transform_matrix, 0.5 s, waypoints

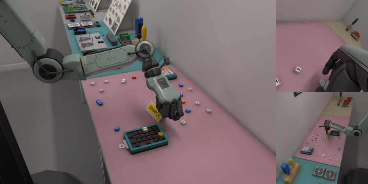R 666 69 52, 4 -7 -100, 64 -76 8, 21, tips 22 27 129, 23 82 130, 8 53 90, -13 48 79. Base. Camera 647 -619 603, -12 83 -54, 99 14 0
matrix: 0.766 0.641 0.044 0.666 0.642 -0.764 -0.065 0.069 -0.008 0.079 -0.997 0.052; gripper: 0.021; thumb: 0.022 0.027 0.129; index: 0.023 0.082 0.130; middle: 0.008 0.053 0.090; ring: -0.013 0.048 0.079
base: 0.000 0.000 0.000

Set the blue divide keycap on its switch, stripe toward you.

matrix: 0.570 0.821 0.032 0.737 0.822 -0.569 -0.024 0.158 -0.001 0.040 -0.999 0.029; gripper: 0.015; thumb: 0.022 0.031 0.128; index: 0.023 0.079 0.130; ring: -0.013 0.048 0.080
